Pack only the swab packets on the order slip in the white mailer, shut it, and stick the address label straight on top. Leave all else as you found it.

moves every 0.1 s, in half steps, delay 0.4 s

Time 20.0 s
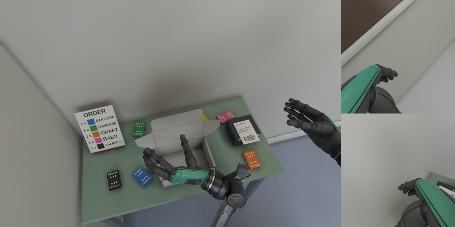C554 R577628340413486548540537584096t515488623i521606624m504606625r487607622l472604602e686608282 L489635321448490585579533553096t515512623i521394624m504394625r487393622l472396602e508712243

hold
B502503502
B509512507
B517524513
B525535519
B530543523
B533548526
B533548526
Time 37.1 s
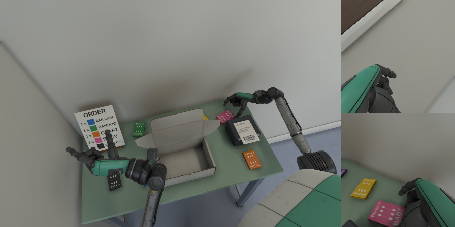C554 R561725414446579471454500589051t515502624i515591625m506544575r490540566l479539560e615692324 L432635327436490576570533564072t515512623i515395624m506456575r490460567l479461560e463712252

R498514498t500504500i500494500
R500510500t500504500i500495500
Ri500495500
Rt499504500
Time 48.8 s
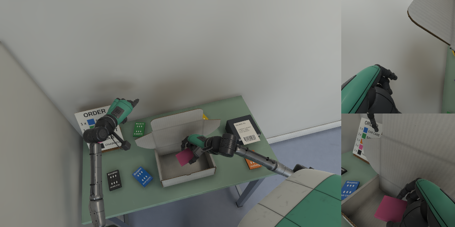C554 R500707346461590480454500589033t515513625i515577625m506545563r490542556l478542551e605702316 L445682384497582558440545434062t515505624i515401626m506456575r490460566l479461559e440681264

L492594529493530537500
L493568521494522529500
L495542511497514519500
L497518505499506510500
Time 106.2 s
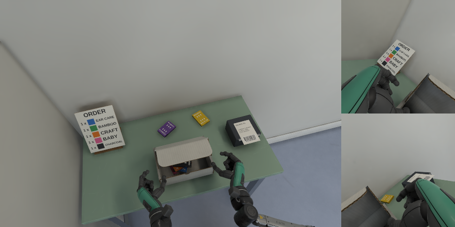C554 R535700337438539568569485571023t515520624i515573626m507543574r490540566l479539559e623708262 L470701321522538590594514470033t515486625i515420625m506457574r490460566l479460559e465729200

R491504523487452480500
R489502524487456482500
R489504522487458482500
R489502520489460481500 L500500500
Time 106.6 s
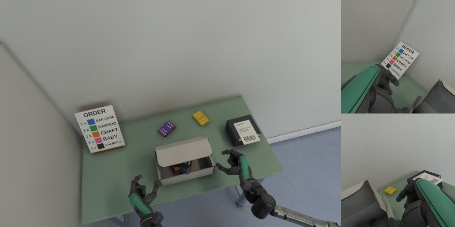C554 R537702339428552547546485588023t515520624i515573626m507543574r490540566l479539559e635702262 L464701318522538590594514470033t515486625i515420625m506457574r490460566l479460559e461728194

R491502520490464483500
R490502518492466485500e485456524
R490502516492468487500
R490500516492472487500
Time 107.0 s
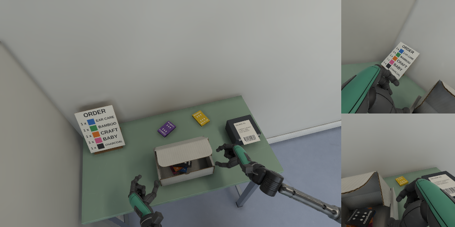C554 R535703342426566517513489599023t515520624i515573626m507543574r490540566l479539559e639691266 L464701318522538590594514470033t515486625i515420625m506457574r490460566l479460559e461728194

R492502511492476489500
R493502507495482493500
R497500505497490496500
R500498502500496498500
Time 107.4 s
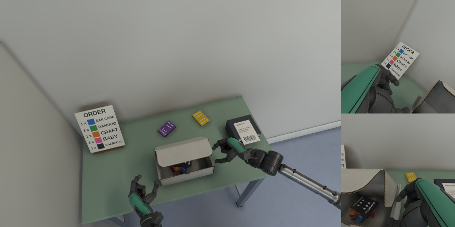C554 R533704346433574495488496599023t515520624i515573626m507543574r490540566l479539559e636682271 L464701318522538590595514471033t515486625i515420625m506457574r490460566l479460559e461728194

hold
R500500498
hold
Li500499500m500500501
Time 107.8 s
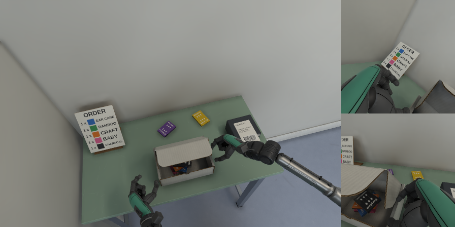C554 R532704347437576485477500597023t515520624i515573626m507543574r490540566l479539559e631680274 L464701318522538590595514470033t515486625i515420625m506457574r490460566l479460559e461728194

Lt500506501i501492501m499499512r500501505l500501501
Lt500515501i503486502m498487534r499498527l501503513
Lt500522499i505479499m498456547r498471550l499491538
Lt500519497i505483497m499443536r498445548l493459547
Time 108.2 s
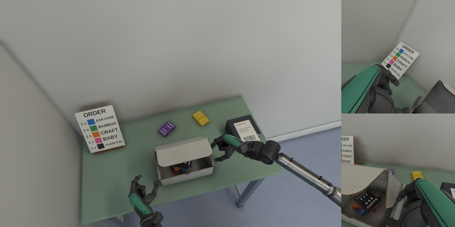C554 R532705347438577485477500597023t515520624i515573626m507543574r490540566l479539559e631680274 L464701318522538590595514470033t515486625i515420625m506457574r490460566l479460559e461728194

Lm500459516r499438525l491438529
Lm500479501r500466506l495450505
Lm500489499r500485498
Lr500493499l501490496
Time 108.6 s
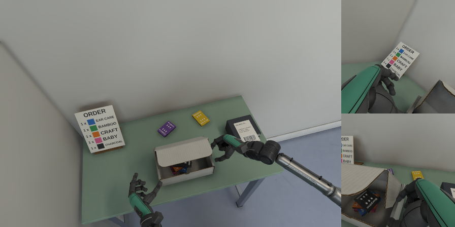C554 R532705347437577485477500597023t515520624i515573626m507543574r490540566l479539559e631680274 L464701318522538590594514470074t515505625i519402626m504430619r489447609l479460588e461728194

Li500500501m500496500
hold
Li500500501l500498499
hold
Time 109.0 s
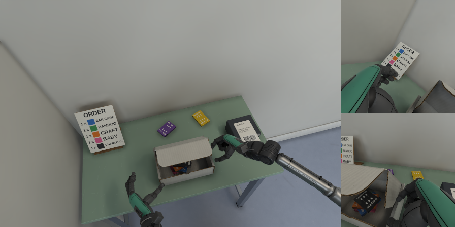C554 R532705347437577485477500597023t515520624i515573626m507543574r490540566l479539559e631680274 L464701318522538590594514470096t515512623i521395624m504396625r488398622l472401605e461728194

Ll500499499
hold
hold
Ll500501501
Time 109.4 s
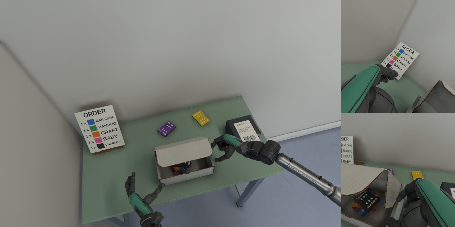C554 R532705347437577485477500597023t515520624i515573626m507543574r490540566l479539559e631680274 L464701318522538590594514470096t515512623i521395624m504393625r488393622l472396603e461728194

hold
Ll500501501
Ll500499499
hold
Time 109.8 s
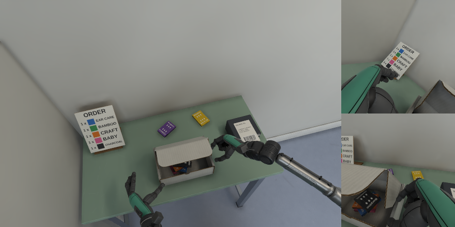C554 R532705347437577485477500597023t515520624i515573626m507543574r490540566l479539559e631680274 L464701318522538590594514470096t515512623i521396625m504393625r488393622l472396602e461728194

hold
hold
hold
hold
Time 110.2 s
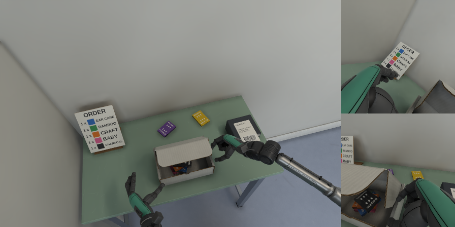C554 R532705347437577485477500597023t515520624i515573626m507543574r490540566l479539559e631680274 L464701318522538590594514470096t515512623i521396625m504393625r488393622l472397603e461728194

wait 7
R496502501 L495486505499502506500t500491502i500503501m500504500r500503500l499504502
R494504501 L487470510498504512500t500485501i500508500m500509500r500509500l500508504
R490510499 L482448515497506523500t500484501i500511500m500512500r500511500l500512505
R490516499 L484428516495510535500t500488500i500510499m500512500r500511500l500512503e441458541
R492518499 L498414516494510543500t500488500i500510500m500512500r500511500l500511501e437448551
R493518497 L516408516492510546500t500494500i500512500m500512500r500511500l500504500e448446560
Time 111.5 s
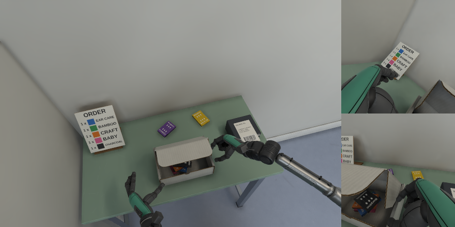C554 R531705347437577485477500597023t515520624i515573626m507543574r490540566l479539559e631680274 L464700318522539589594516470096t515510623i521397625m504394625r488394622l473400605e460727195

R493518497 L535410515492510544500t500494500i500511500m500512500r500511500l500503499e465448568
R496516499 L549416517492510544500t500496500i500505500m500505500r500504500
R498512498 L564428521492510542500t500501500i501500500m500501500r500505500
R500508498 L572440526490512540500t500495500i500503500m500501500
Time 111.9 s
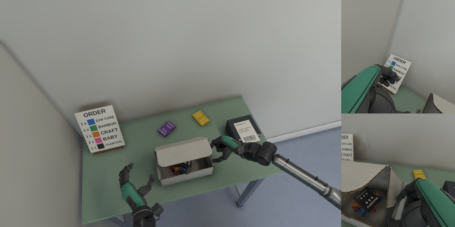C554 R530708347438577485477500597023t515520624i515573626m507543574r490540566l479539559e629682274 L461686322517547587586536464066t515492624i521411625m504410625r488408622l473417610e449719203

L579456533490514540500t500499500i500501500m500502500r500502500
Ri500500499 L584470538491514538500t500495500i500503500r499501500
L589488540491514538500t500501500i500499500
R498508498 L589504540491514538500t500501500m500501500e532474554
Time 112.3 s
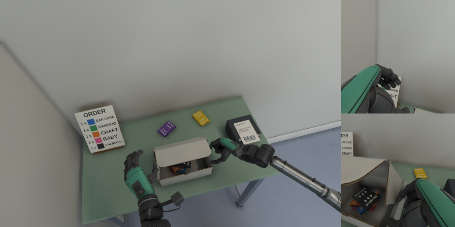C554 R529710347437576485477499597023t515520624i515573626m507543574r490540566l479539559e629683274 L470668326506556582567559455052t515486624i521420625m504419625r488418622l473420609e444708220

L582522537493512537500i500499500e530480542
Rt499505500i500496500m500500499r500501499l500501500 L573532532495510535500e529488532
Rt500510498i501490499m500500497r500500497l501501498 L554532525496508529500
Rt500514497i501487498 L535522515497504519500
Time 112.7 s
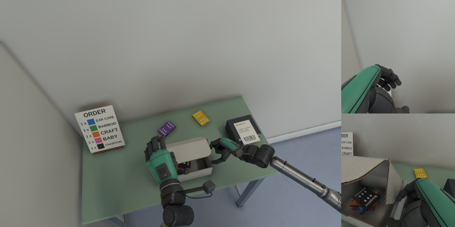C554 R529711347437576485477499597023t516520624i515573625m506543574r490540566l479539559e629683274 L488661334496563577543571444047t515483624i521422625m504421625r487420622l473420609e450701236

Rt500510498i501491498m500500497r500500497l501500497 L515512506497502508500
Rt499492502i499508502m500500502r500500502l500500502
Ri498513502r500500502l500500502
Rt499488502i498515502
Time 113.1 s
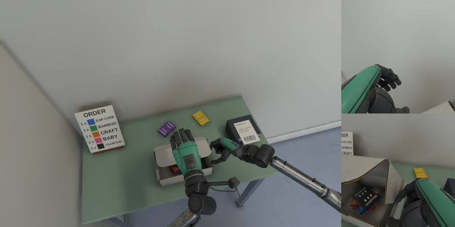C554 R529711346437576485477500597019t516523624i515570625m507543573r490540565l479539559e629683274 L503667341484565575519576438048t515485624i521421625m504422625r487420622l473420609e456698244

Rt500492501i499512502m500501502r500500501l500500501
Rt500494500i499509501 L498502502
Rt500497500i499508501 L496506499500502500500
R500508502t500501500 L493512495
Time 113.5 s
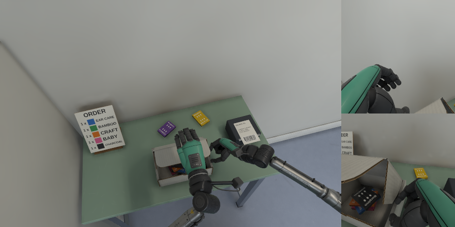C554 R529711346437576485477500597015t515526624i516568625m507543573r491540565l479539559e629683274 L505668341482565574515576437048t515485624i521421625m504422625r487420622l473420609e457698245

Rt500502500i499504500 L493522491500504500500
R500510500t500503500i499503500 L495532491498504498500
L497538494492502497500
Rt500503500i498501500 L498540500486500498500
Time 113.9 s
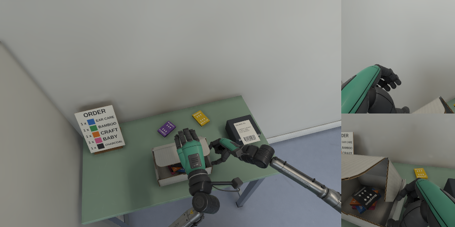C554 R529711346437576485477499597028t515518624i515576626m507544574r491540566l479539559e629683274 L505669341483565574515576437048t515485624i521421625m504422625r487420622l473420609e457698244

Rt500503500 L497540510479500497500
Ri499499500 L497540519473500496500
Rt499503499 L495536525469500494500e511484521
Ri500498500 L494534527467500493500
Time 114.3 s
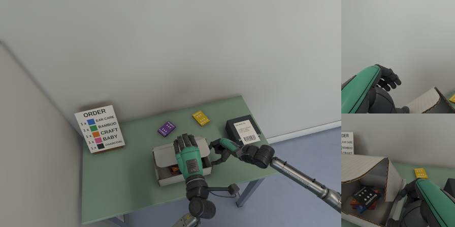C554 R529711346437576485476499597027t515518625i515577626m507544574r491540566l479539559e629683274 L504675339485567573514575435047t515484624i521421625m504422625r487420622l473420609e455701240

Ri500497500 L495536523469502492500
R498508500t500499500i500497500 L498538516475502494500t500501500
Ri500496500 L499540506483500496500
L500542498490500497500
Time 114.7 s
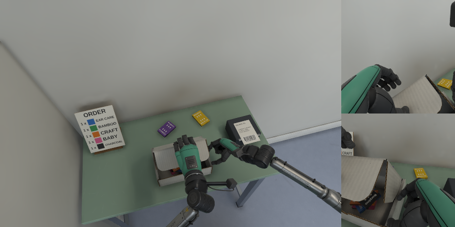C554 R529711346437576485477499597026t515520625i514577626m507544574r491540566l479539559e629683274 L504684341487580559517560422047t515484624i521421625m504422625r487420622l473420609e457699243

Ri500496500 L501546494492500499500
Ri500495500 L501548492494500499500
L501546492490500497500t501498501
Ri500496499 L501544492486500498500t501497501
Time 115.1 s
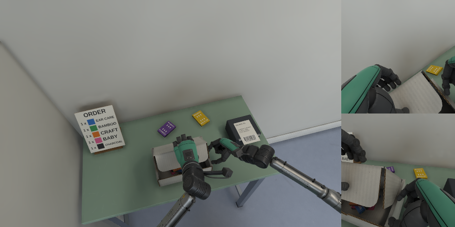C554 R529711347437576486477499597024t515521624i515576626m507544574r491540566l479539559e629683274 L503692344492590542519543412050t514486624i521421625m504422625r487420622l473420609e460698246

Ri500496499 L502538488479500497500t500497500r500502500l500501500
Ri500496499 L503534481473500494500t500490499i500503500m500503500r500506500l500505500
L503530479471500494500t500491499i500504500
L505526479473500496500e505492509
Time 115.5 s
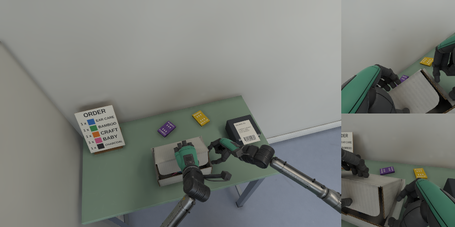C554 R529711347437576486477499597023t515521624i515574626m507544574r491540566l479539559e629683274 L504701341493593536519536409052t515488624i521421625m504421625r487420622l473420609e460701244

L504524483479500497500t500494499i500504499m500505499r500496500l500496500
R500504498t500499501 L501526490485500496500t500505500i500498500m500502500
R504498499 L501524494
R512488500 L500518498496500499500
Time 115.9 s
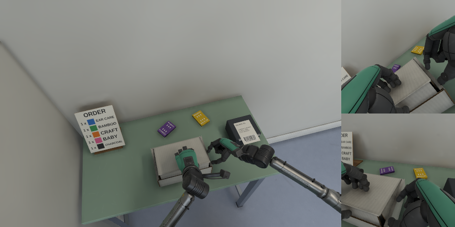C554 R529711347437576486477499597023t515521624i515572625m507544574r491540566l479539559e629683274 L504708337496598519520519404046t515482624i521422625m504419626r487425622l473424609e461701244

R521474503i500501500 L500512498
R525470506 L500508498
R521476507i500502500e514482498 L500494500
R515482506t500501499 L500476500
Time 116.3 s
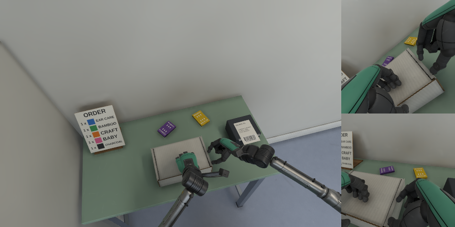C554 R529711347437577485477500597022t515521625i515571625m507544574r491540566l479539559e629683274 L505713334499600508521508403046t515483624i521423625m504421625r487422622l473420609e462701245

R507488503 L498452498m500502500
L493440497501500496500
L484446498503498490500m500499500
L474462500503496481500m500499500
